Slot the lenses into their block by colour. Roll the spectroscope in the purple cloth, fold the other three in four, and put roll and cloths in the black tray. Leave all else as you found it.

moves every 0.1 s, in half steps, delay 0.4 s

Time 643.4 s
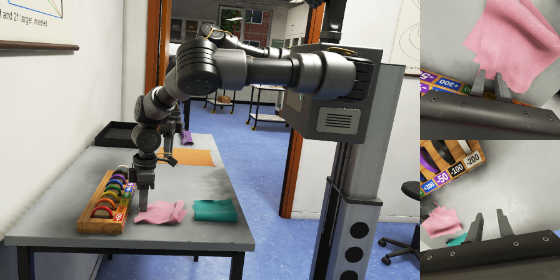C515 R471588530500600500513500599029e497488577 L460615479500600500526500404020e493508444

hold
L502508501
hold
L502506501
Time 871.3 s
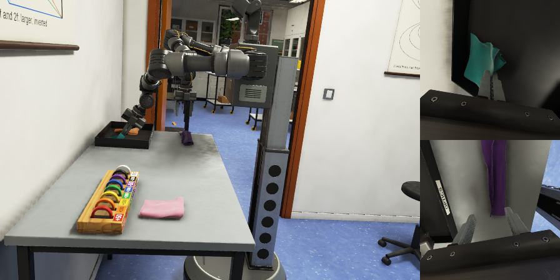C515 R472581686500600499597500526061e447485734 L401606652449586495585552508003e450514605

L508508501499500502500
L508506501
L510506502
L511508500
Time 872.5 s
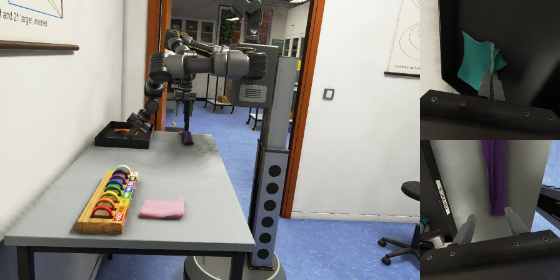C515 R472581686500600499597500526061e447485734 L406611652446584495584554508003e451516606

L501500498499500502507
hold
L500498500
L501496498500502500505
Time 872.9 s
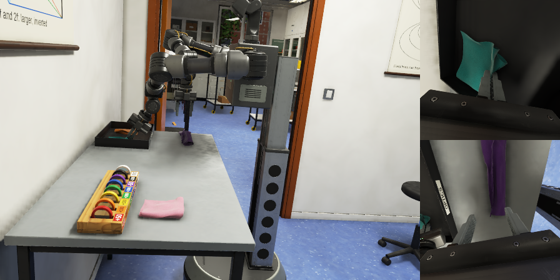C515 R472581686500600499597500526061e447485734 L407611653446584495584554508003e451517606

L503496499500502500508
L506496501499500497500
L510494502500500496503
L514490502500500496500
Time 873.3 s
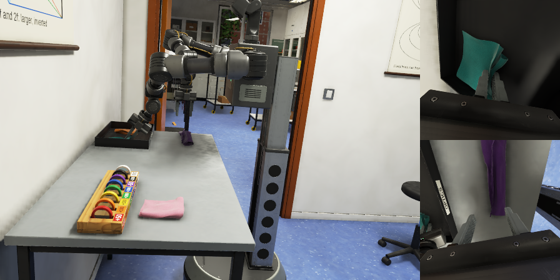C515 R472581686500600499597500526061e447485734 L407611652445584495583555508010e451517606

L520488500500500496503
L523486503502500496500
L521486502502500494500
L519482502500500489500
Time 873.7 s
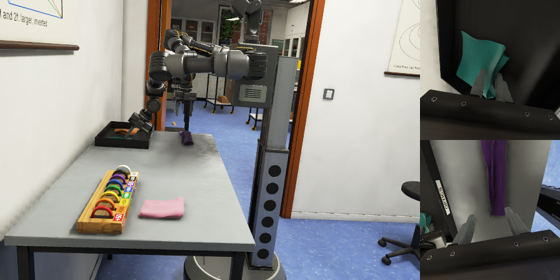C515 R472581686500600499597500526061e447485734 L408610652447585495584553507021e451516606

L516478503501500487505
L516476503502500486500
L517472501501500483500
L515468500501500483500
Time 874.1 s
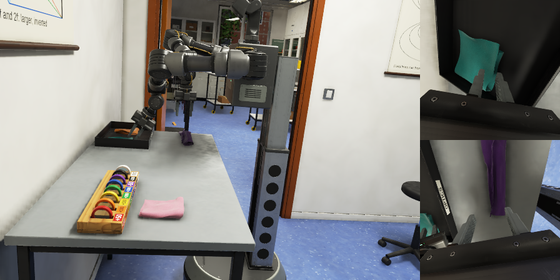C515 R472581686500600499597500526061e447485734 L413607653450587496586550507024e450514605

L517466501502500486504
L518466499501500483500
L517462496502500481500
L515460489502500481500e500468485
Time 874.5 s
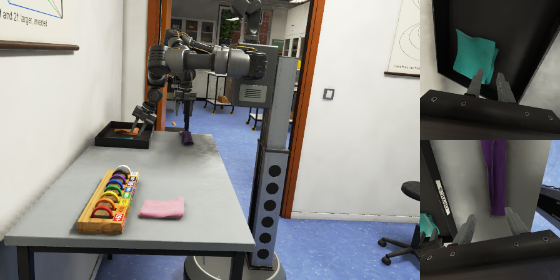C515 R472581686500600499597500526061e447485734 L416601653461592497592540508029e450509603

L515458485502500481504e502460481
L516456483502500481500e503452482
L516456483501500483500e504452484
L512472488500500489500e503472488
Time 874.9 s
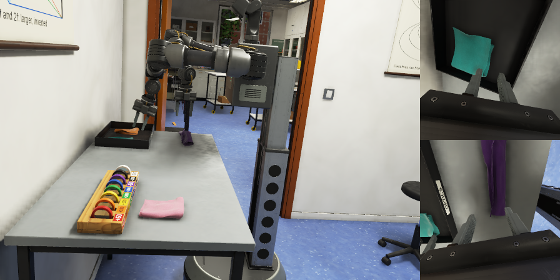C515 R472581686500600499597500526061e447485734 L420594653473596498596527508033e450504600

Le502490496
hold
hold
hold
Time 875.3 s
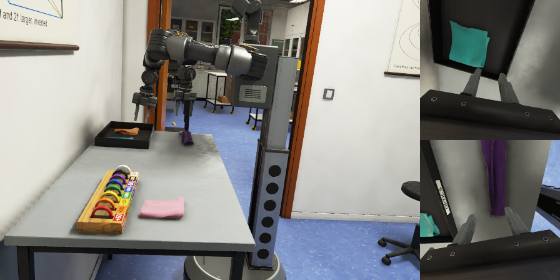C515 R472581686500600499597500526061e447485734 L423584649485599499598515508037e450494597

hold
B500500503
B500500513
B500500527
L500500496 B500500542
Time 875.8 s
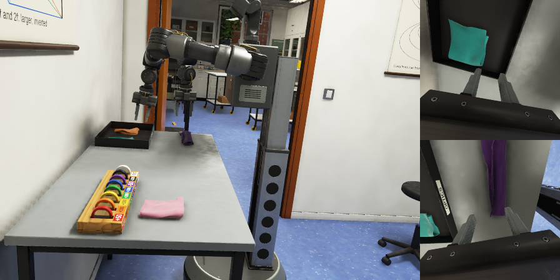C515 R472581686500600499597500526061e447485734 L423584649486599499599514508037e450493596

B500500554
R501498494 L501500494502498501500 B500500563
B500500568
B500500572
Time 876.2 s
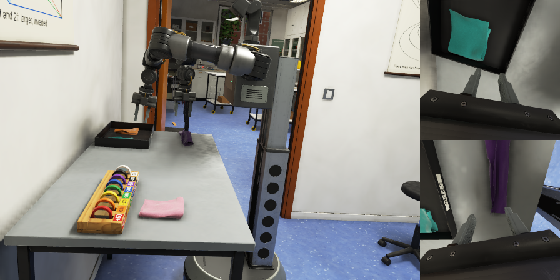C515 R471581681500600499595501531061e445485730 L424584642486599497598514513037e453493592

B500500572
B500500570
R500500500 B500500565
B500500556
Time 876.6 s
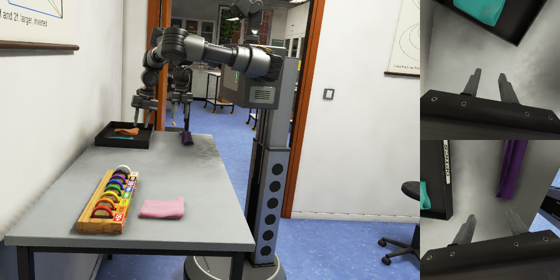C515 R468581663500600499587500549061e434485708 L430584615486599495593515533037e467493573

B500500546
R500500504 B500500533
L498498504 B500500519
R498500504
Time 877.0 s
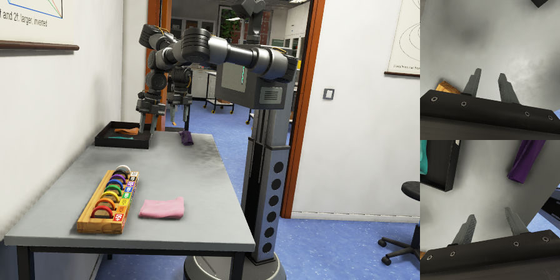C515 R469581644500600500575500566061e426485680 L442584589487599493584515552037e487493556

R498500504 L498500506
L498500504
hold
hold
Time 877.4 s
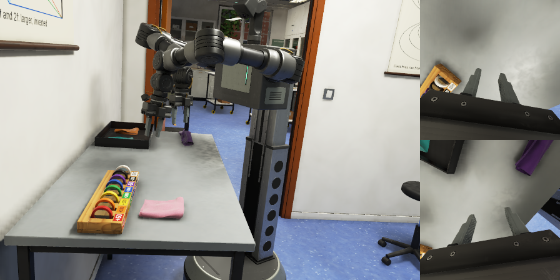C515 R471581636500600500569500572061e425485666 L449584579488599492580515559037e499493548

L510500476501504498500
L518498451501508498500
L526498428501512498500
L529498417502514496500
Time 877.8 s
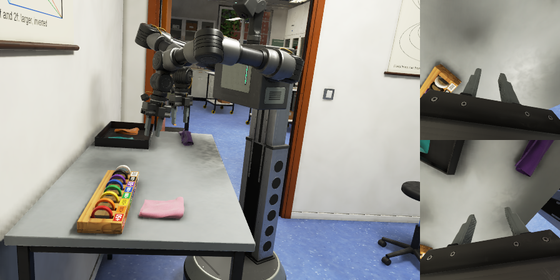C515 R471581637500600499569500572061e425485666 L448584580488599492580515559037e498493549

L532498414504514495500
L532496414502514496500
L532496414502514496500e550488449
L532498414502516496500e547486457
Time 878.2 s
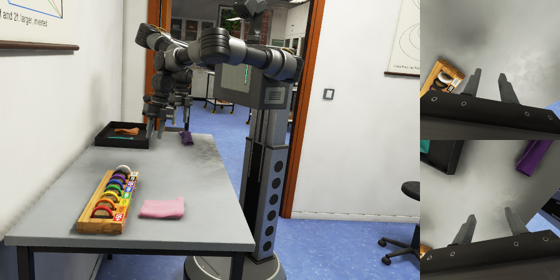C515 R471581637500600499569500572061e424485666 L452584569489599493584513553037e503493541

L532498414502516494500
L530498413502514496500
L530500413502514496500
L529504412502514496500
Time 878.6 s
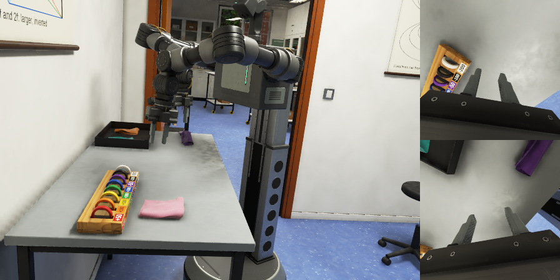C515 R471581637500600499569500572061e425485666 L459583550491600496589509544037e514491529

L524514412502514496500
L521522415500514496500
L517528414499514497500
L514530415499514497500
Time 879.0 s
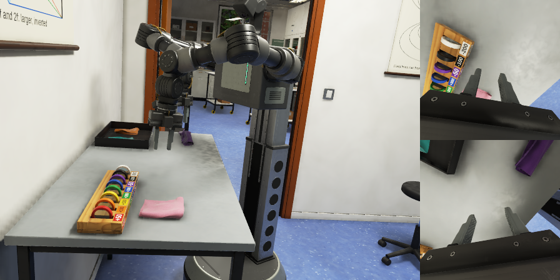C515 R471581637500600499569500572061e424485666 L466584531494600498594506533037e523490521

L517532414499514497500
L516532416501514498500
L514530415501512498500e491546501
L514532417499512497500e480554507
